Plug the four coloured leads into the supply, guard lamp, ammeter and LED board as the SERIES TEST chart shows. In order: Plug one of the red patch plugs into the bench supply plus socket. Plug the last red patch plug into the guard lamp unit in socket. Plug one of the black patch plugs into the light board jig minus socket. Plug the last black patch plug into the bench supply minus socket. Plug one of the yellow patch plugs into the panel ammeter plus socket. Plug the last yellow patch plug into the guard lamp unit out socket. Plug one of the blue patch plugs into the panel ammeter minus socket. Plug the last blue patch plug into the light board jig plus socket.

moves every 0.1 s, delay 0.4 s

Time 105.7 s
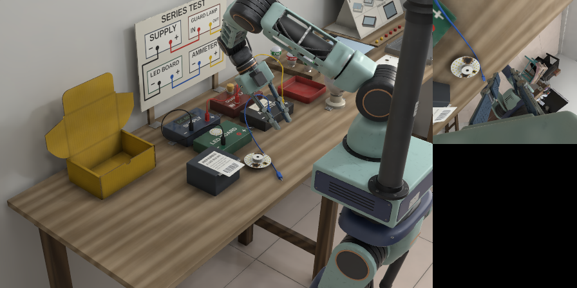C533 R552735656552580471581464546030e526627605

R494522477492507511500e508504515
R497524481494505509500e504508512
R499522487497503507500
R500515493499502504500
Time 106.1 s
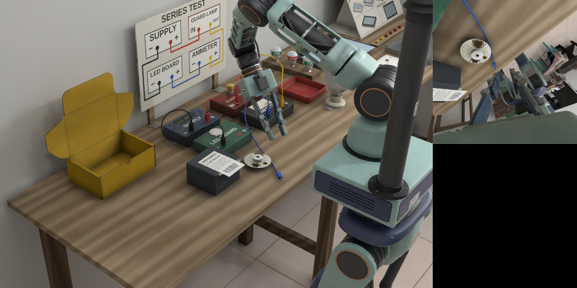C533 R549739646535580450590486541030e531626614

R500508496
hold
hold
hold
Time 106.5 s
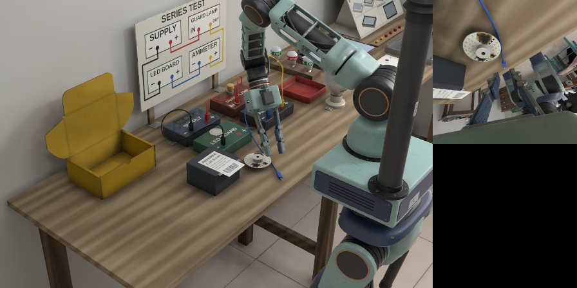C533 R547749639522579442594500535030e534629619

R503505497500500500491
R506512493
R507517490
R506521489500499500500
R504521491
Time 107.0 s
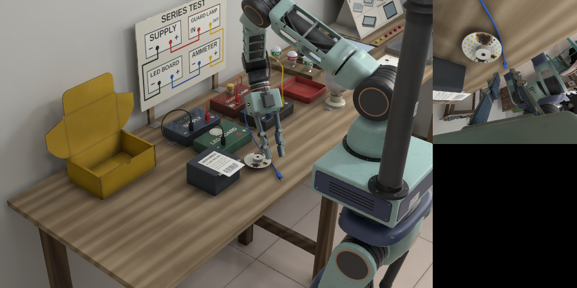C533 R547750638521579442594500535030e534629620

R503518495
R502512498
R501506499
hold
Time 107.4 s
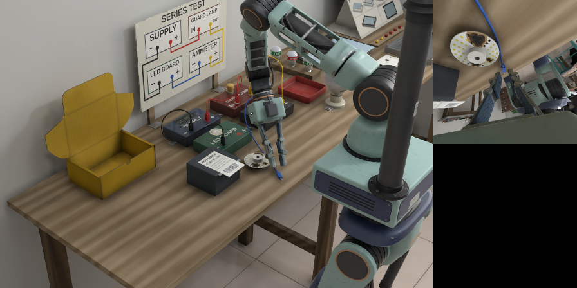C533 R550757634521579442594500535021e533633621

R500504499501500500490
R500504499501500500490
R500504499500500500490
R500503500500500500488
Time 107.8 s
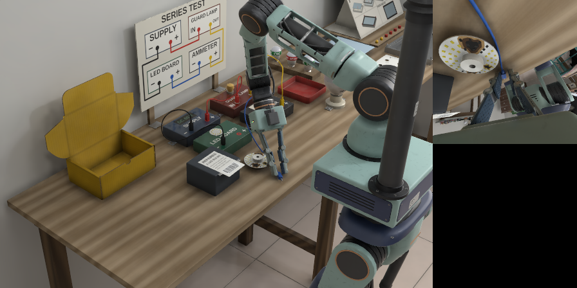C533 R551762633522579442593500536021e532636622

hold
hold
hold
hold
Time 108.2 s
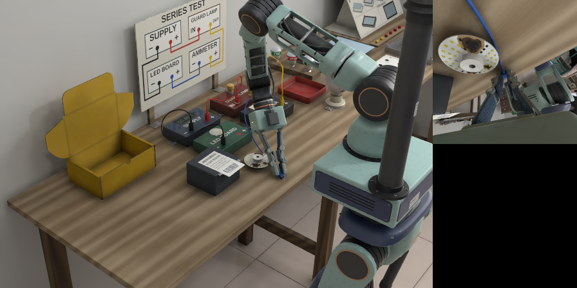C533 R551762633522579442593500536012e532636622

R502497497
R504488495500501501500
R501471496499503506500e511474497
R493458500497504511500e519464499
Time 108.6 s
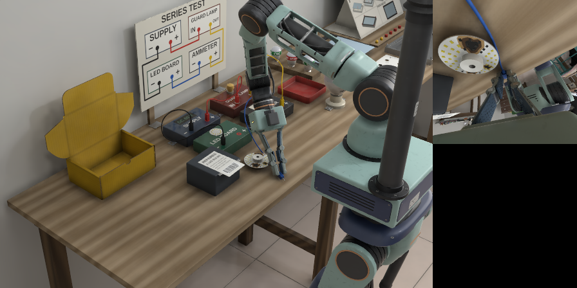C533 R551762633522579442593500536011e532636622

R483455505497506514500e525463502
R475457510498508516500e527467503
R470462514500508517500
R469466516502508517500
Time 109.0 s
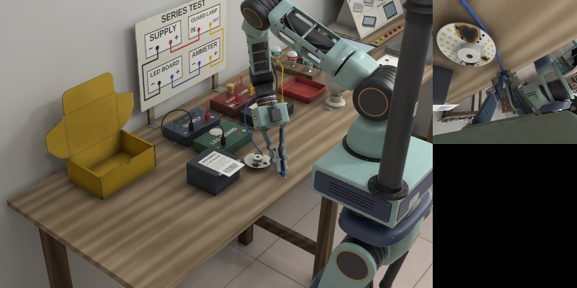C533 R552756631518579442594504534011e534629620

R470471517504508516500
R471476518506507516500
R473480518508506516500
R474482518509505515500
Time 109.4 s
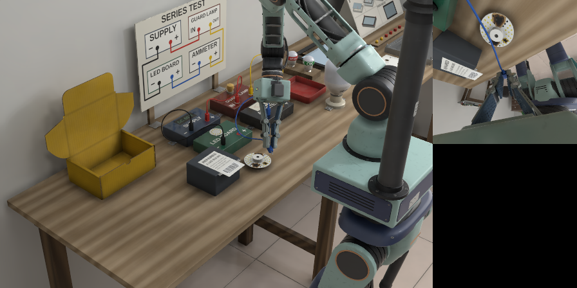C533 R542737635493580440593526524011e546614621

R477484518512505514500
R481485516513504513500
R484484514515503511500e512482484
R487485513516503509500
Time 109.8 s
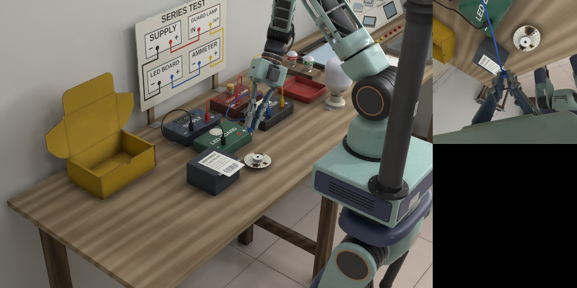C533 R529726643468580449587547518011e555605620

R489485512517503508500
R491485512517503507500
R493486512517505506500
R494488511517505506500
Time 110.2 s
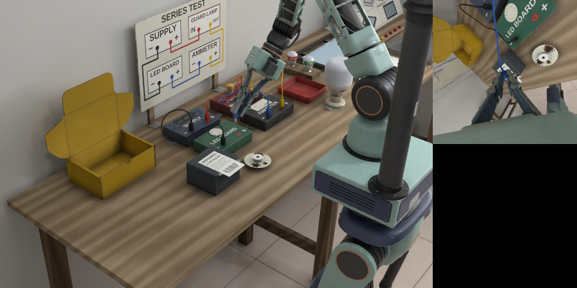C533 R520719650449580468577559524011e561597615

R497490511517505506500
R501494511516505506500
R504500511517502505500
R506504512518500503500
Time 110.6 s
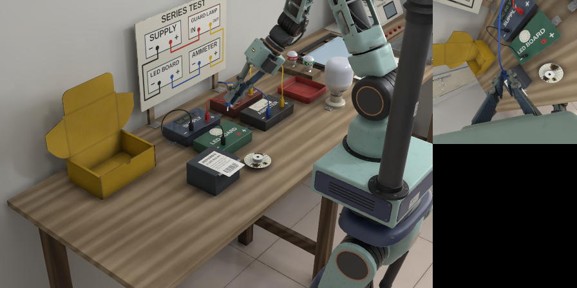C533 R516713656440579492573559535011e568589606

R508508513518497501500
R509511513518494499500
R509513512518492498500
R509515511517492497500
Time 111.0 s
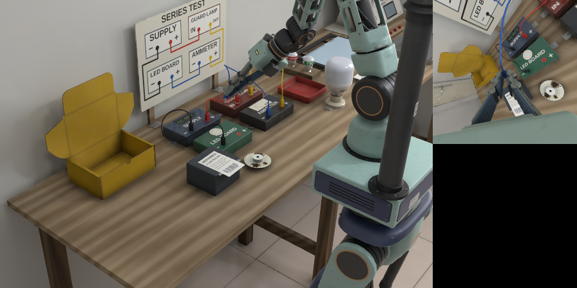C533 R516710661433573515570555546011e572586602

R509517511516491496500
R509520510516490496500
R509525510516491496500
R509530510516491495500
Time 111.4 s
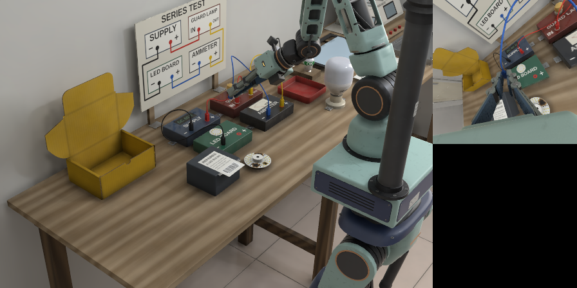C533 R520715666432567529566540564011e569589606

R507536508514493495500
R506538506511495496500
R504531503507497497500
R502523501503499498500
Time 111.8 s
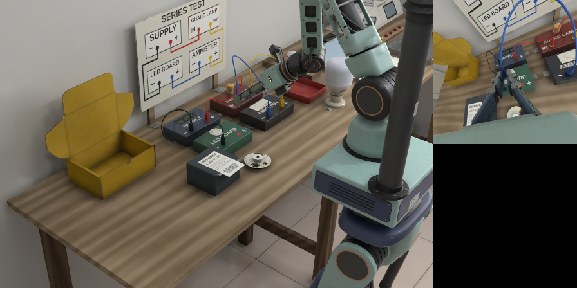C533 R524724670431564535558519580011e560598615

R500513500501500499500
R500506500
hold
hold
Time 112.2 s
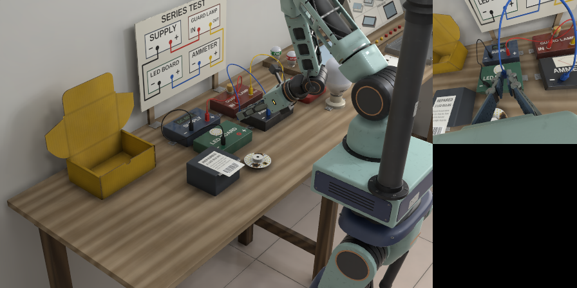C533 R527739673432561539551501586011e550614625

hold
R499503499
R499506499
R499508499
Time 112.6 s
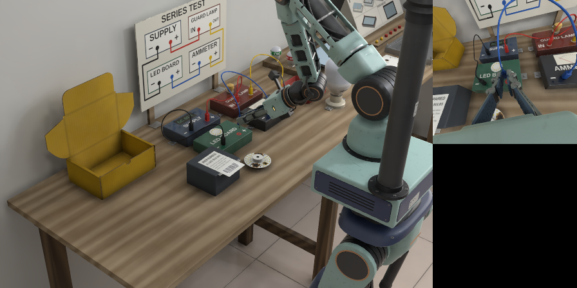C533 R527743673432562540551500586011e548617626

R500509500
R501510500
R500509500
R500506500e493508500
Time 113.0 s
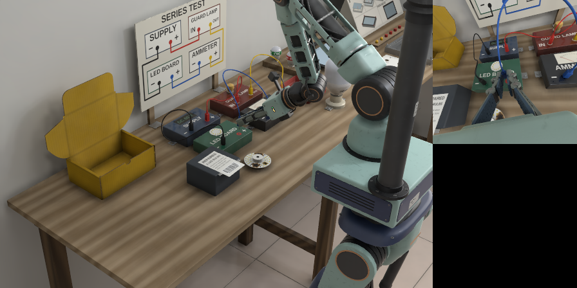C533 R526744673432562540551500586011e548619627

R500504500e491507497
hold
hold
R500506499
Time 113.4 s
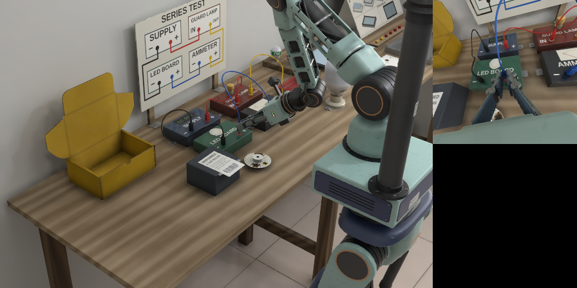C533 R526748673432562540551500586011e546623629

R500509499
R500511500
R500512500
R500513500
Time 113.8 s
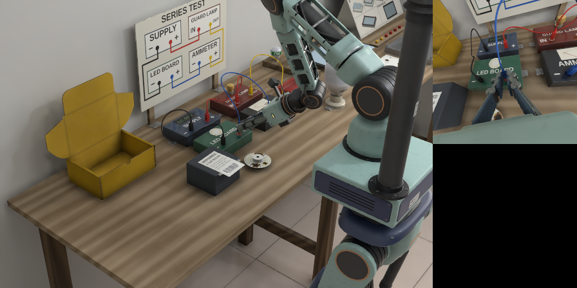C533 R526749673432561540551500586011e544625628

R500513500
R500511500
hold
hold
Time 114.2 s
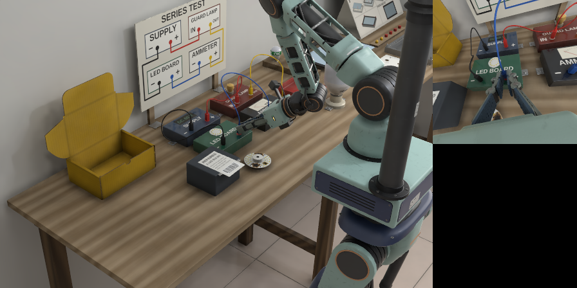C533 R527750673431560540550500586011e544628630

R500506500
R500502500
R500500500
R500499500
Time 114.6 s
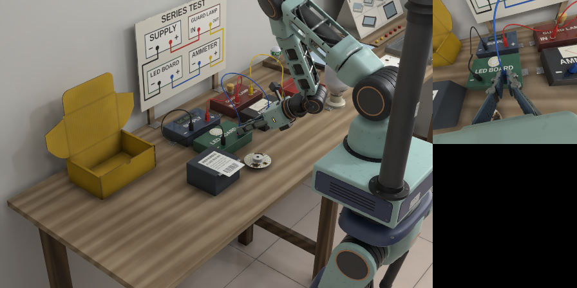C533 R527751673431560541550500586011e543629630

hold
hold
hold
hold
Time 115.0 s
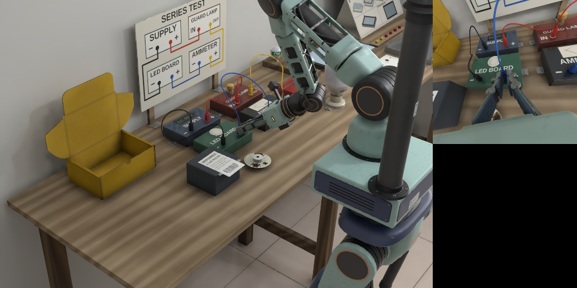C533 R526751673432561540550500586011e544627629

R500499499500500500519
hold
hold
hold
R500500501
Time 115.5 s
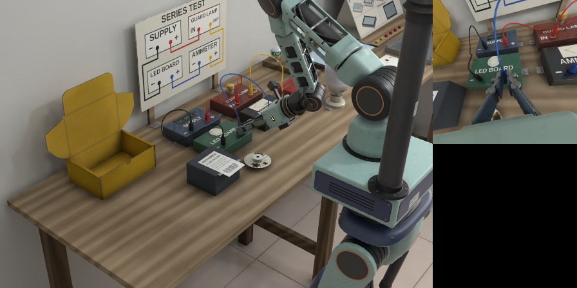C533 R526751673432562540551500586011e543627629

hold
R502498499
R507494496
R513488492
R522477487
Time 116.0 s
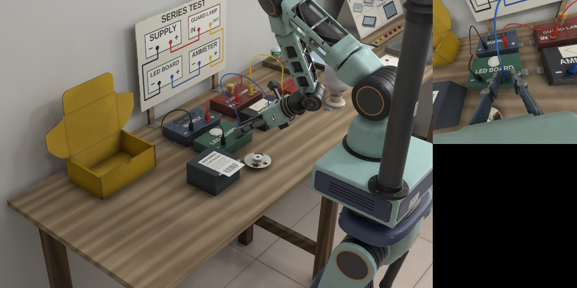C533 R526751673432562540551500586030e543626629

R529469483
R529465483
R523467486
R517473489
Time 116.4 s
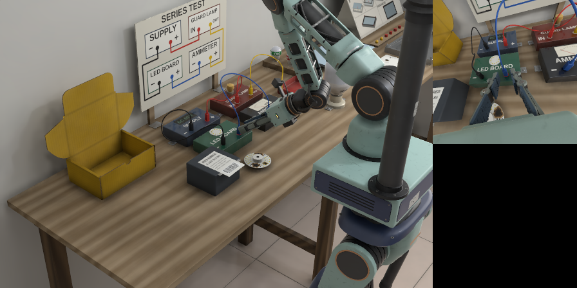C533 R531747670432562540551500586030e545624628

R513480492
R507489496
R503495499
hold
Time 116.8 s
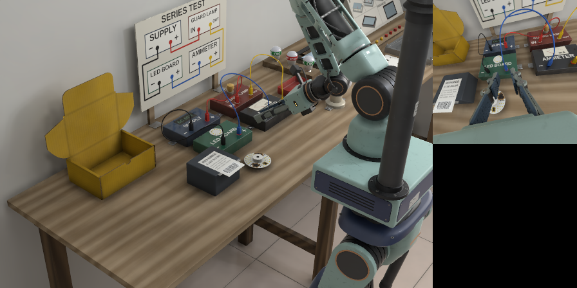C533 R542732664432562540551500586030e552611624

hold
hold
hold
hold
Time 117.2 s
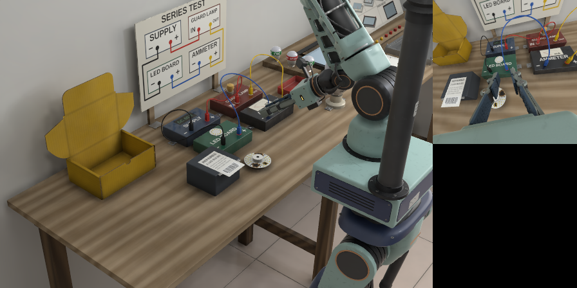C533 R545727662432562540551500586030e556605621

hold
hold
hold
hold
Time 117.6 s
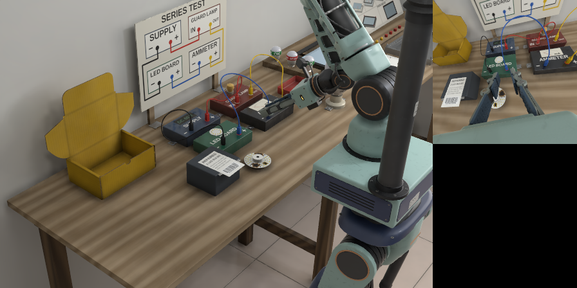C533 R545728662432562540551500586030e556605621

hold
hold
hold
hold
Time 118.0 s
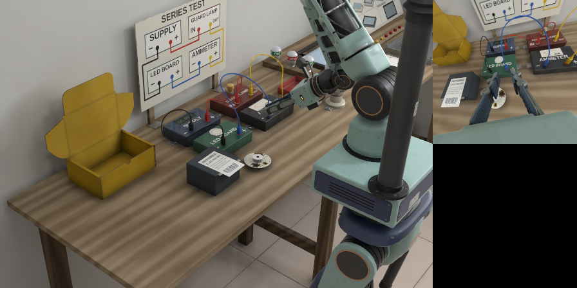C533 R545728662432562540551500586030e556605621

done
